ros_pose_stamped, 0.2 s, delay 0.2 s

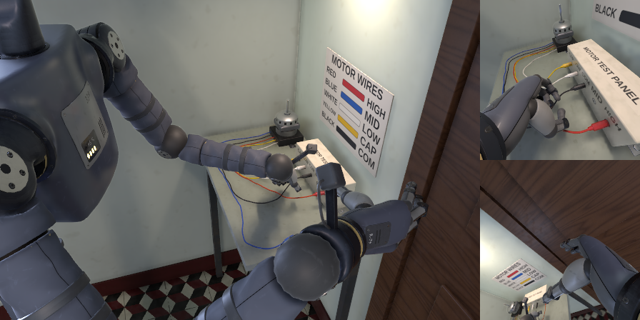R 592 -120 444, 9 96 -26, 100 -10 -1, 96, tips 15 -12 123, 21 106 124, 4 106 125, -13 107 122, -28 104 102. L 537 368 53, 43 15 -89, 34 -94 0, 8, tips 18 -31 106, 18 -64 108, 7 -43 74, -10 -41 65, -21 -39 59. Camera 413 -597 841, -4 81 -58, 100 3 -2
right_pose: {position: {x: 0.5925, y: -0.1203, z: 0.4443}, orientation: {x: -0.590, y: -0.531, z: -0.448, w: 0.412}}
right_gripper: {position: 0.0960}
right_thumb: {thumb_x: 0.0149, thumb_y: -0.0120, thumb_z: 0.1231}
right_index: {index_x: 0.0211, index_y: 0.1056, index_z: 0.1242}
right_middle: {middle_x: 0.0039, middle_y: 0.1063, middle_z: 0.1253}
right_ring: {ring_x: -0.0125, ring_y: 0.1067, ring_z: 0.1216}
right_little: {little_x: -0.0281, little_y: 0.1044, little_z: 0.1022}
left_pose: {position: {x: 0.5369, y: 0.3677, z: 0.0530}, orientation: {x: -0.957, y: -0.167, z: -0.233, w: 0.040}}
left_gripper: {position: 0.0079}
left_thumb: {thumb_x: 0.0177, thumb_y: -0.0306, thumb_z: 0.1062}
left_index: {index_x: 0.0181, index_y: -0.0638, index_z: 0.1080}
left_middle: {middle_x: 0.0065, middle_y: -0.0431, middle_z: 0.0742}
left_ring: {ring_x: -0.0101, ring_y: -0.0407, ring_z: 0.0654}
left_little: {little_x: -0.0211, little_y: -0.0387, little_z: 0.0593}

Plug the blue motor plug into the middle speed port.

right_pose: {position: {x: 0.5929, y: -0.1211, z: 0.4441}, orientation: {x: -0.590, y: -0.530, z: -0.448, w: 0.411}}
left_pose: {position: {x: 0.5131, y: 0.2723, z: 0.0461}, orientation: {x: -0.944, y: -0.236, z: -0.222, w: 0.057}}
left_gripper: {position: 0.0084}
left_thumb: {thumb_x: 0.0177, thumb_y: -0.0305, thumb_z: 0.1062}
left_index: {index_x: 0.0181, index_y: -0.0639, index_z: 0.1081}
left_middle: {middle_x: 0.0065, middle_y: -0.0433, middle_z: 0.0735}
left_ring: {ring_x: -0.0101, ring_y: -0.0404, ring_z: 0.0660}
left_little: {little_x: -0.0213, little_y: -0.0395, little_z: 0.0588}
